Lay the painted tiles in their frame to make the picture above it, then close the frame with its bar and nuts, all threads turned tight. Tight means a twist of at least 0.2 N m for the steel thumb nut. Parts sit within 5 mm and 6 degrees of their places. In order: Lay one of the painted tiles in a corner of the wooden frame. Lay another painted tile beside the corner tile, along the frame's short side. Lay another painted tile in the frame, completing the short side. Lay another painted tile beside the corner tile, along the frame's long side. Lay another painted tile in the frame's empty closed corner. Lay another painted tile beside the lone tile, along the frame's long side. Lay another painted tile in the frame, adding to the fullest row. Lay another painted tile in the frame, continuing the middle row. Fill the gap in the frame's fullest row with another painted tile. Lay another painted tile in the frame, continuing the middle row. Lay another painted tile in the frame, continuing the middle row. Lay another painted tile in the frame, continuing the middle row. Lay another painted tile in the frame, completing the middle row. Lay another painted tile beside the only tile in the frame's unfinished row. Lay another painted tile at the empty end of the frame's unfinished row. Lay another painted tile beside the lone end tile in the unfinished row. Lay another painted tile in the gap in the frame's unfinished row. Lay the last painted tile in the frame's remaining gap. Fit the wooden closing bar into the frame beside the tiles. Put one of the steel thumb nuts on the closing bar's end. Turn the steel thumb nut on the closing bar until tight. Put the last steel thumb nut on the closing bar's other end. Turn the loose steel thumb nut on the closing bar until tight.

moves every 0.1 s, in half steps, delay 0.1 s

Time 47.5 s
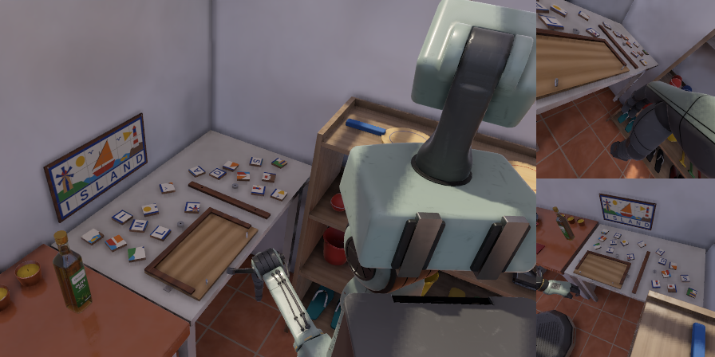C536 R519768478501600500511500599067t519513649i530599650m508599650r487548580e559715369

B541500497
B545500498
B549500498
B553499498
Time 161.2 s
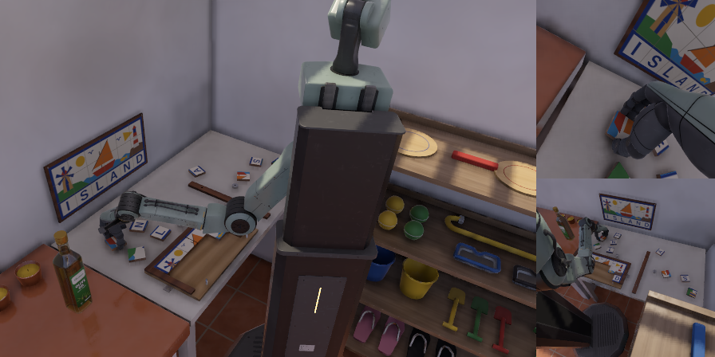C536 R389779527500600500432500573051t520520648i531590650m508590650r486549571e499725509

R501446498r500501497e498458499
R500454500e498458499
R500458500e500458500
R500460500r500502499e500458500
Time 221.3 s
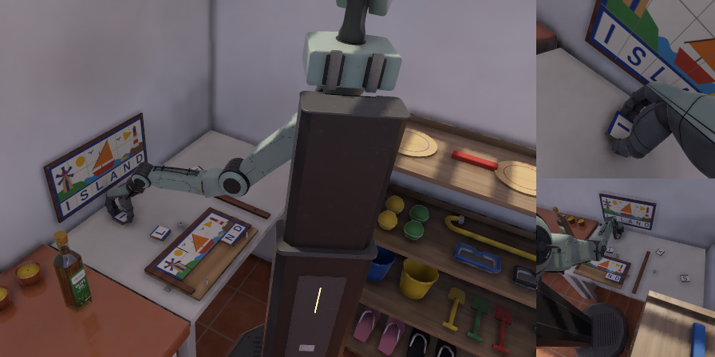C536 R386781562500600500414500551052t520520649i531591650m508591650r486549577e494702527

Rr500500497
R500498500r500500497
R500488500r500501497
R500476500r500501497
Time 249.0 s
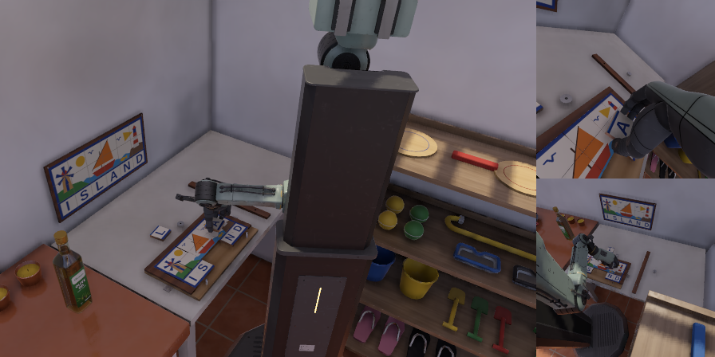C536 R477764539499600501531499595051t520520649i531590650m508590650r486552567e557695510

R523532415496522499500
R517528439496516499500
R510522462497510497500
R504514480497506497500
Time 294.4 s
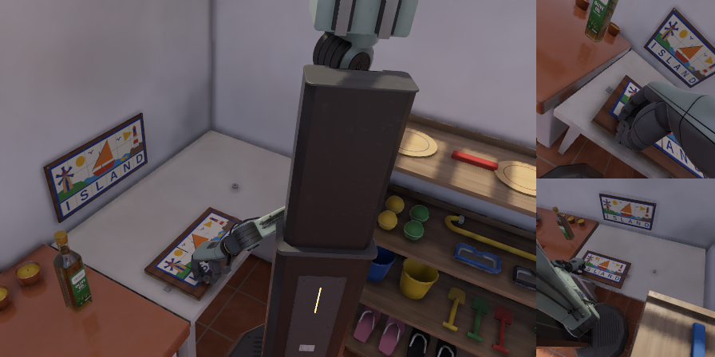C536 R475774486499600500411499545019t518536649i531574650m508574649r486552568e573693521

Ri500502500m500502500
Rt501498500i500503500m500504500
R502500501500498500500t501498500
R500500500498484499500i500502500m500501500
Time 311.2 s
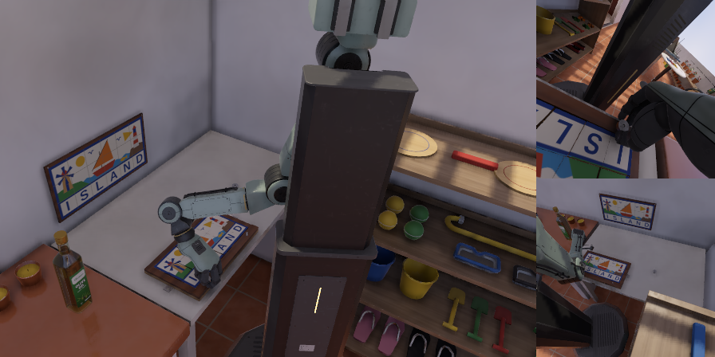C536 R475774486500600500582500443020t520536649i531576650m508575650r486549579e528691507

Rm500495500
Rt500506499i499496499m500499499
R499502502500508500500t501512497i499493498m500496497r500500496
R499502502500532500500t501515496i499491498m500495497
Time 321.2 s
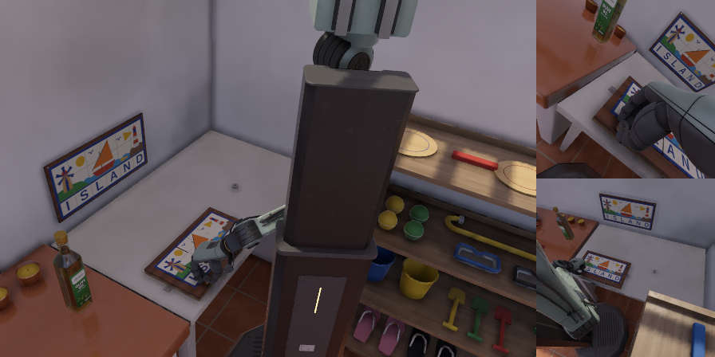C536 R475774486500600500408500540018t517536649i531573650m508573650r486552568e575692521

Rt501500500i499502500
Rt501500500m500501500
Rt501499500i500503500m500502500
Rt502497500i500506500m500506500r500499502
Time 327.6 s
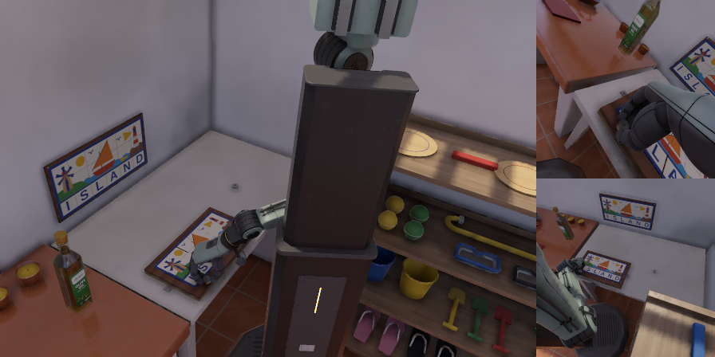C536 R475775486501600500400501508016t519538648i531574649m508573649r486552567e581691520

R497500497500546500500t504514496i499495498m500495498
R497500497503544500500t501506498i500498499m500498499
R497500497503538500500t500499500i500501500m500501500
R497500497502524501500
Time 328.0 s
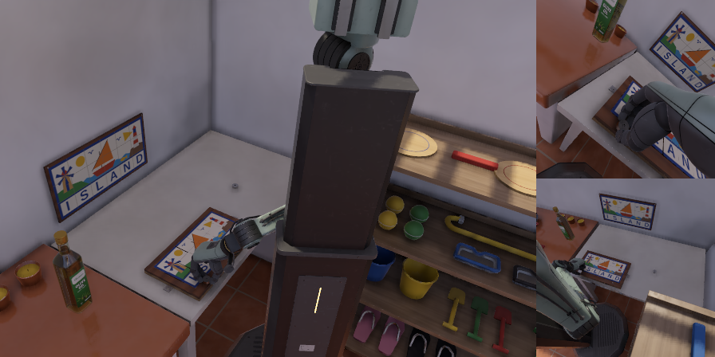C536 R475775486501600500408501540018t519537648i531574649m508573649r486552567e575692521

Rm500501500
Rt501500500i500501500m500501500
Rt501498500i500503500m500503500
hold
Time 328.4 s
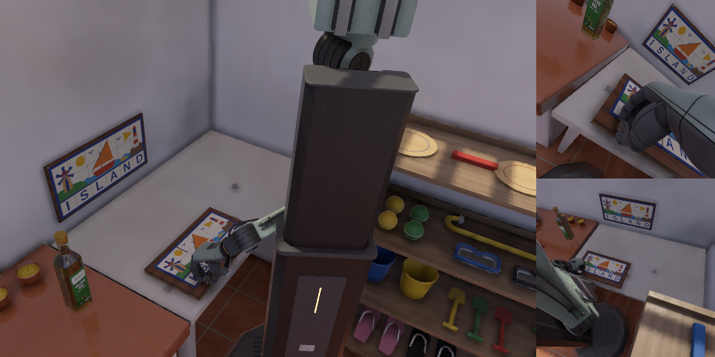C536 R475775486500600500411500546021t519535648i531575649m508575649r486552567e573693521

R498500499501488498500i500501500
R500500500501472498500t500499500m500502500r500499503
R500500503500462500500i500501500r500499506
R502500501497456500500i500502501r500499506
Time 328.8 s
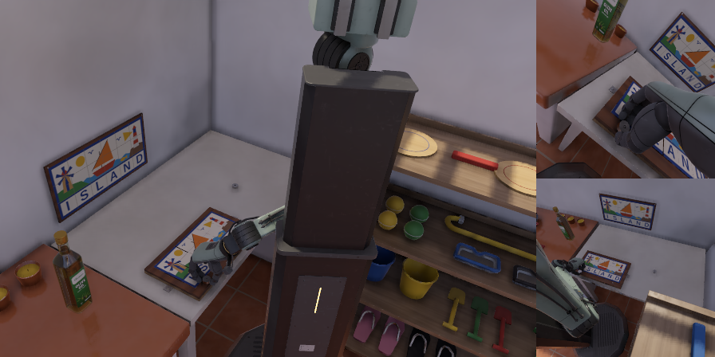C536 R475775486501600501406500533025t519534648i531577649m508578649r486551569e574693521

R502500501497456500500m500501501r500499506
R500498500499460502500r500498505
R500500500500464500500r500498504
R500500500500466500500r500499503
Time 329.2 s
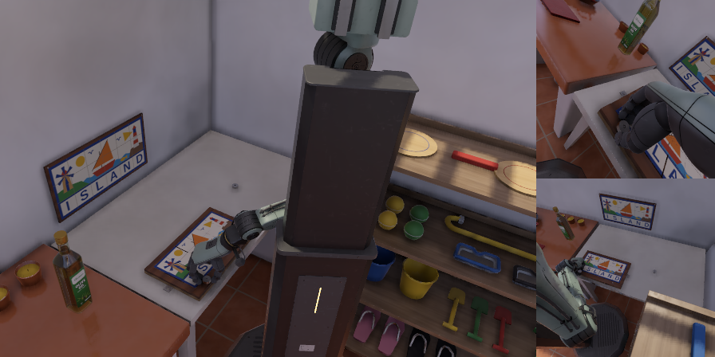C536 R475775486501600500400501502027t519533648i531579650m508579650r486549576e581691520

R499500502500466500500
R502500501500468500500
R500500500500468500500r500500501
R500500500500468500500
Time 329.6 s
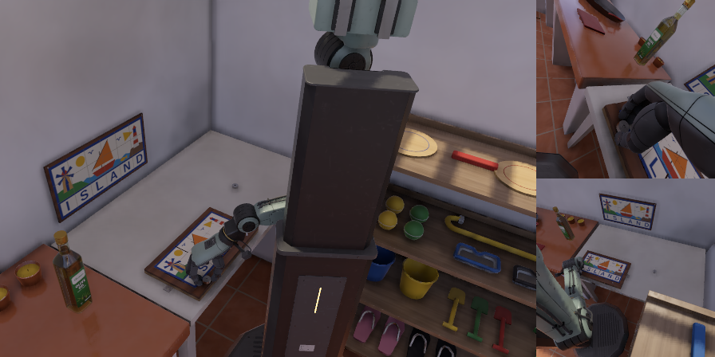C536 R475775486501600501403501477027t519533648i531579650m508579650r486549578e583691516

R499500502500466500500
R500500500498464499500r500500501
R500500500498462499500
R500500500500458500500
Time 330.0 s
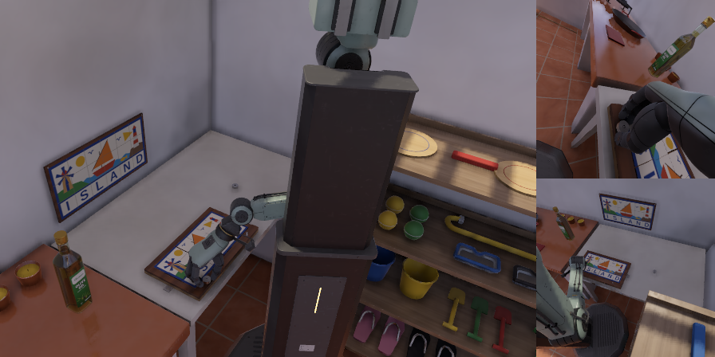C536 R475775486501600500412501452027t519533648i531579650m508579650r486549580e581692512

R499500502500452500500
R499500502500446500500
R499500502500438500500
R502502501500432497500
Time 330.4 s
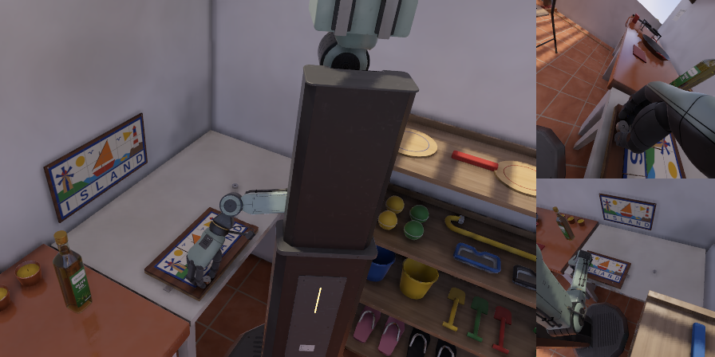C536 R475775486500600500437500422027t519533648i531579650m508579650r486549580e574693509

R500500500500422497500
R499500502500412497500
R499500502501406498500
R499500502501402498500
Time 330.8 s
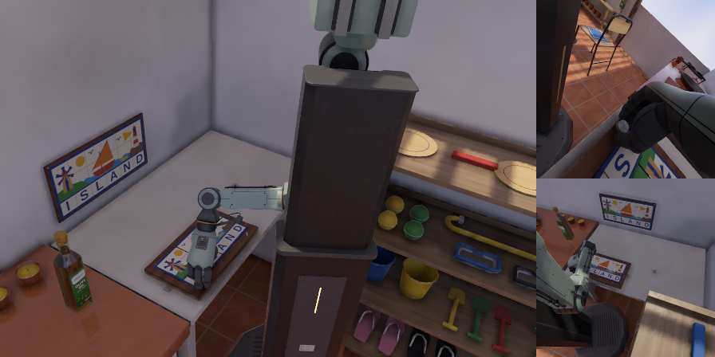C536 R475775486500600500494500400027t519533648i531579650m508579650r486549580e557695510

R500500500500400497500
R500500500500400497500m500499500
R500500500503410497500t500503500i500496500m500496500
R500500500503426497500t500504500i500495500m500495500
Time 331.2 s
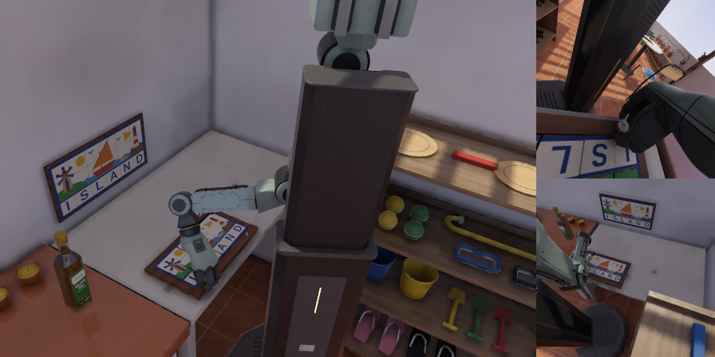C536 R475775486499600499563500423027t519533648i531579650m508579650r486549580e536693509

R500498500501452498500t500504500i500495500m500494500
R502498501501480498500t500504500i500499500m500494500
R502500501t500499500m500494499
Rt500503499i499496499m500498499
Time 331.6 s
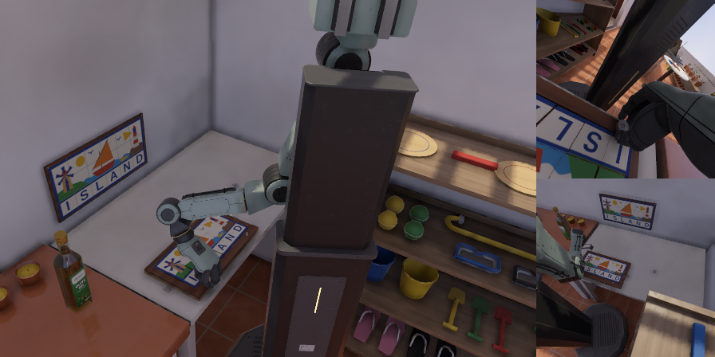C536 R475774486500600500583500444019t519536649i531576650m508573651r486549580e527691507

Rt501509498i499494499m500497498r500500497
R499500502500516500500t502515496i499492498m500495497r500500496
R499500502502542501500t502513496
R502502501502568501500t501511497r500500497
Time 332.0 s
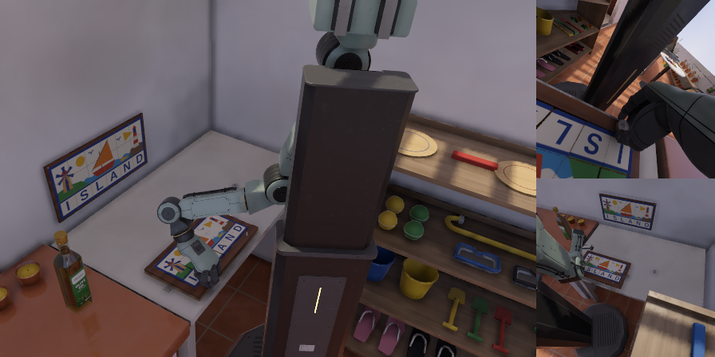C536 R475775486501600500578499437017t519538648i531575650m508573650r486549577e528691507

R502500501500588500500t501511497m500494498r500500497
R502500501500598500500t502513496i498492497m500493497r500500497
R502502501502600501500t503516496i498491497r500501497
R501500498500598503500t503516495m499492496r500501497
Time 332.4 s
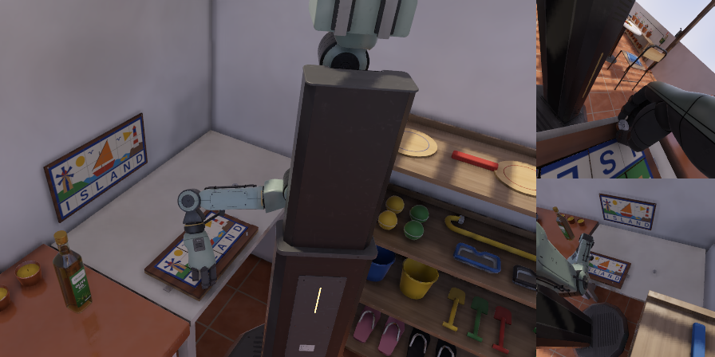C536 R475775486502600501521500402017t519538648i531575650m508572650r486549573e542694510

R501500498500594503500r500501497
R501500498500588503500m500493497r500501497
R501500498500580503500
R501500498500570503500r500501498
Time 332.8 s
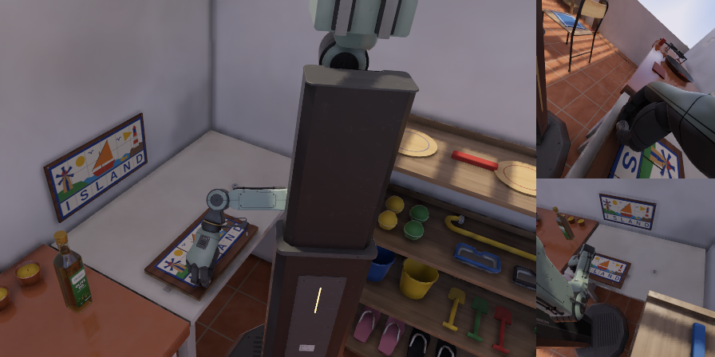C536 R475775486501600500453501412016t519537648i531574650m508572649r486550569e564695509

R501500498502560501500
R501500498502554501500
R501500498500548503500
R501500498502544501500
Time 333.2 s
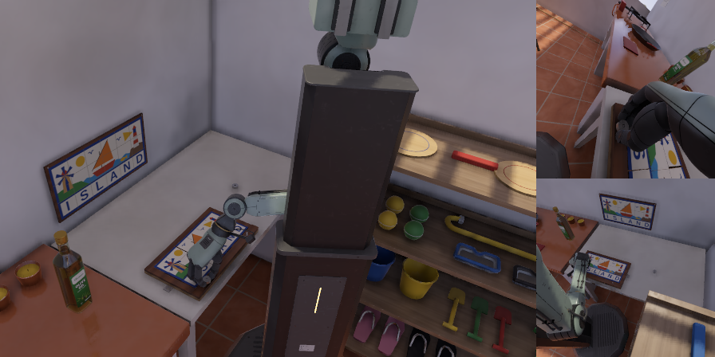C536 R475775486501600500419501441017t519537648i531574650m508572649r486551568e577693510

R500500497502540501500
R500500497502536501500
R500500497502532501500
R500500497502532501500
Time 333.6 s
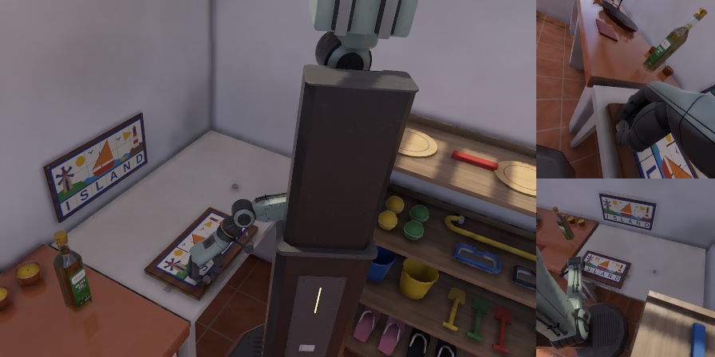C536 R475775486501600500406501467017t519537648i531574650m508572649r486551568e582692514

R500500497502532501500
R500500497500532500500
R500500497500532500500
R500500497502534501500t504517495r500501499
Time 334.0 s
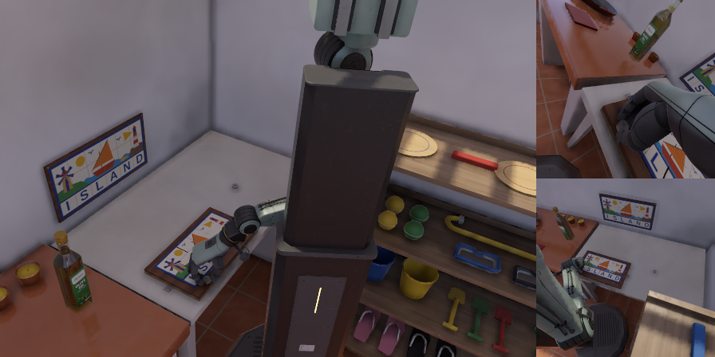C536 R475775486501600500400501491017t518537648i531574650m508572649r486551568e582691517

R500500497502536501500
R500500497502538501500
R498500496501542498500
R497500497501546498500t503510498i499495499m499496499
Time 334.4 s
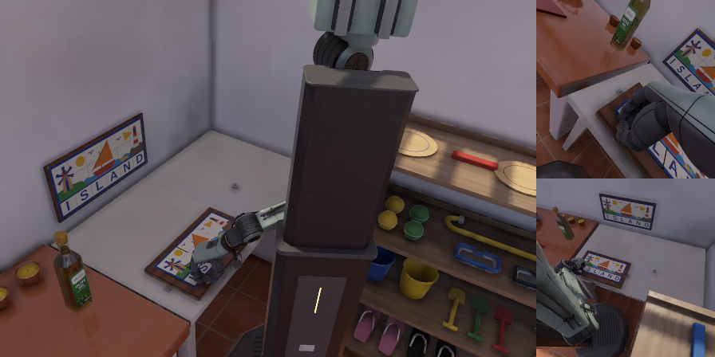C536 R475775486500600500402500520016t519537648i531574650m508572649r486552567e580692521

R497500497502542501500t500502500i500499500m500499500
R498500496502532501500t500499500i500501500m500501500
R500500497501516498500
R498500499501504498500i500501500m500501500
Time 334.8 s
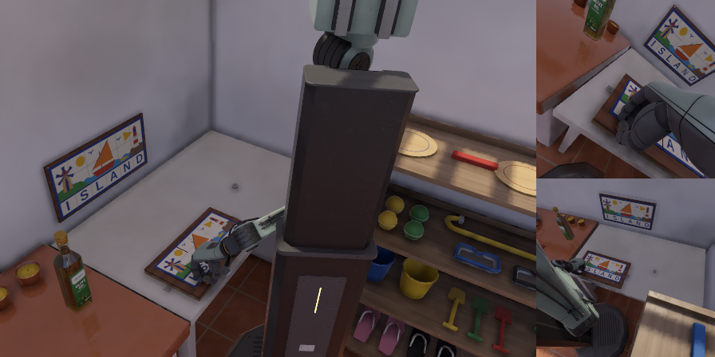C536 R475775486500600500411500546020t518535649i531575650m508573650r486552567e573693521

Rt501500500i500501500
Rt501497500i500504500m500504500
hold
Rt501497499
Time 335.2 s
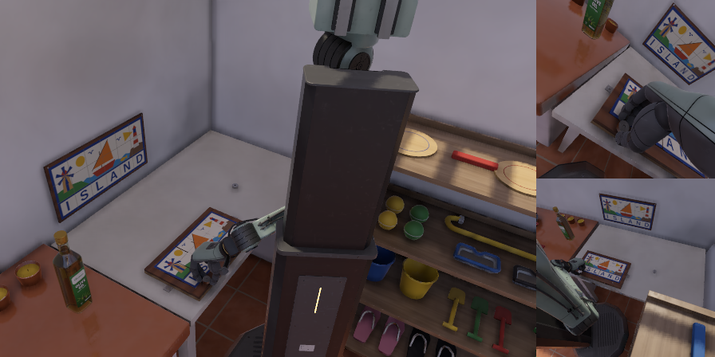C536 R475775486500600500411500546024t518533648i531578650m508576650r486552567e573693521

R500500500500490500500t501500500m500503500r500498505
R500500500500474500500r500497508
R502500501500464500500r500497509
R502500501500458500500
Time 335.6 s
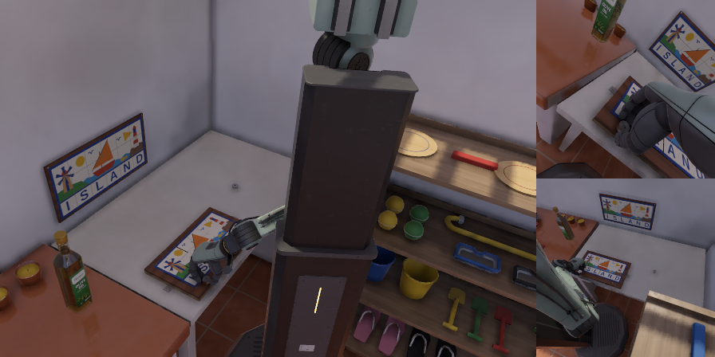C536 R475775486501600500406501534028t519532648i531579650m508579650r486549573e574693521

R502500501500456500500r500500503
R500500500499460502500
R500502500499462502500r500500501
R500502500500464500500r500500501
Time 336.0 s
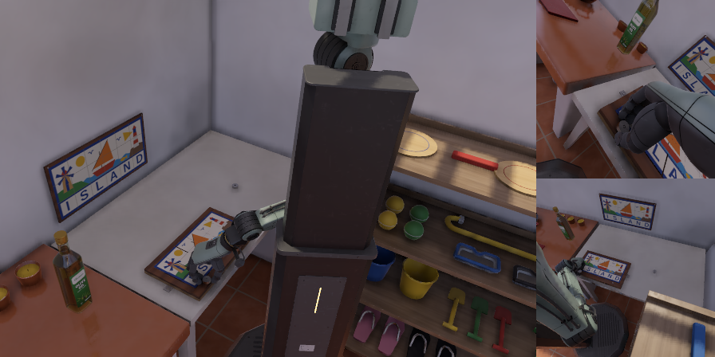C536 R475775486500600500400500503028t519533648i531579650m508579650r486549577e580691520

R500500500500466500500
R502500501500468500500i500501500
R500500503498470499500
R499500502498468499500
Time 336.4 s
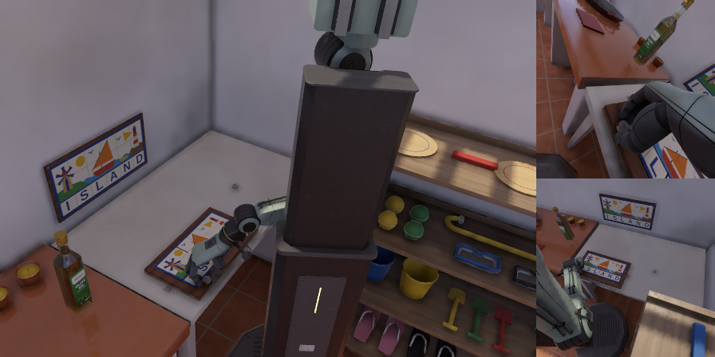C536 R475775486500600500402500478028t519533648i531580650m508579650r486549578e583691517

R500500500500466500500
R500500500500466500500r500500501
R500500500500462500500
R500500500500458500500
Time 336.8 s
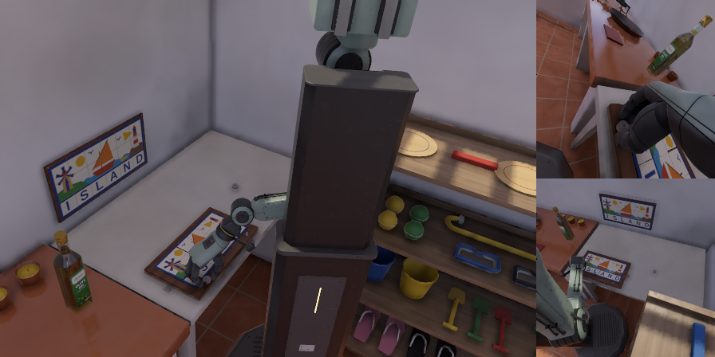C536 R475775486500600500411500454028t519533648i531580650m508580650r486549579e581692513

R499500502500452500500
R499500502500446500500
R500500500500440500500r500500501
R500502500501434498500
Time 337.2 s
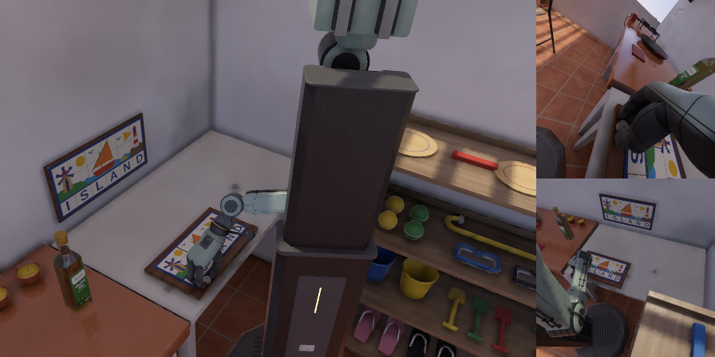C536 R475775486500600500435500424028t519533648i531580650m508580650r486549579e575693509

R499500502500426497500
R499500502500416497500
R499502502501408498500
R499500502501402498500
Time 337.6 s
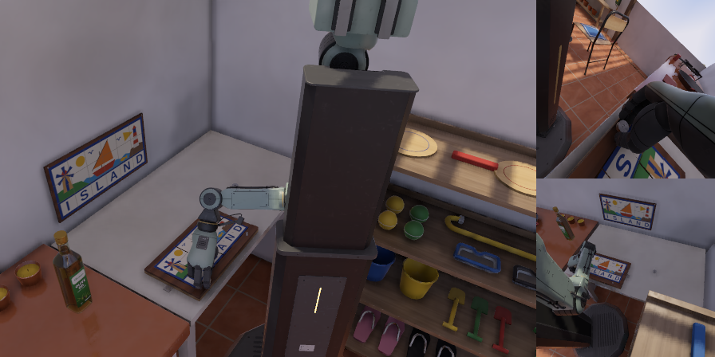C536 R475775486499600500490500401028t520533648i531580650m508580650r486549580e558695509

R500500500500400497500
R500500500500400497500
R500500500503408497500t500502500i500497500m500497500
R500500500503422497500t500504500i500495500m500495500
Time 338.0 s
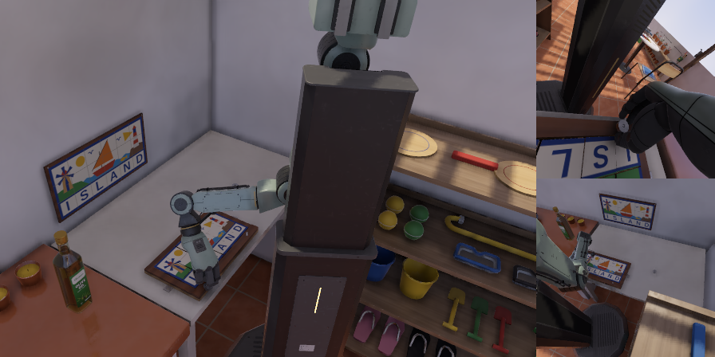C536 R475775486499600499560500420028t520533648i531580650m508579650r486549580e537693510

R500500500501444498500
R500500500501474498500t499504500i500495500m500495500
Rt499498500i500499500m500495500
Rt499500500m500499500
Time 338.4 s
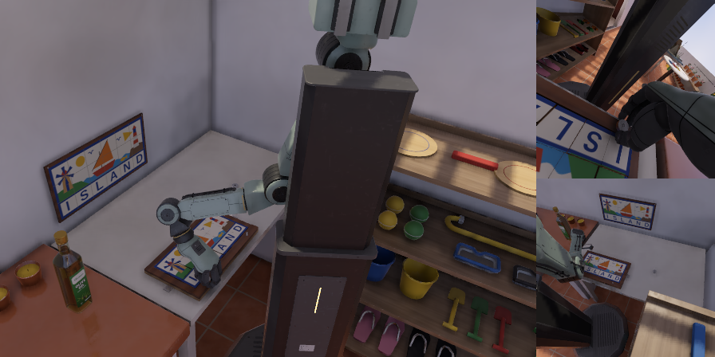C536 R475775486500600500583500445020t520536649i531576650m508574650r486549580e527691507

Rt501514496i499493498m500495497r500500498
R499500502500512500500t503529490i498486495m499488494r500500496
R499500502500536500500t504531488i498484494m499486493
R502500501502562501500t503526491i498486495m499488494r500500496
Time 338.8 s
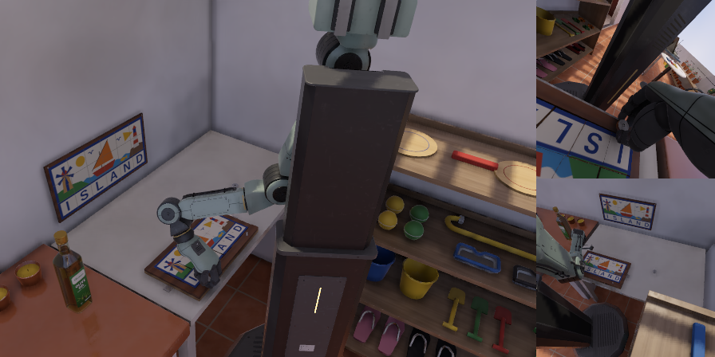C536 R474775486501600500579499438016t519538648i531574650m508573649r486549577e527691507

R502500501502584501500t504527490i497485495m499486494r500500497
R502500501500596500500t504531488i496483494m499485493r500500497
R503500500500600500500t505535485i496481493m499483492r500501497
R503500500500600503500t506536484i497480492r500501497
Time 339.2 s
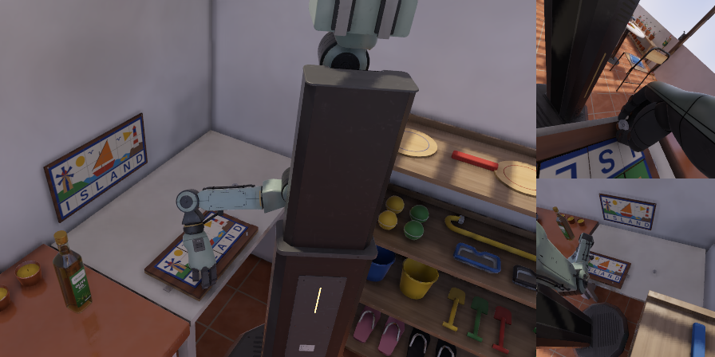C536 R475775486501600500525500403016t518538648i530574650m507572649r486549573e541694510

R501500498500596503500r500501497
R501500498502590501500r500501497
R503500497502582501500
R503500497500572503500t507536485m501489495r500501498
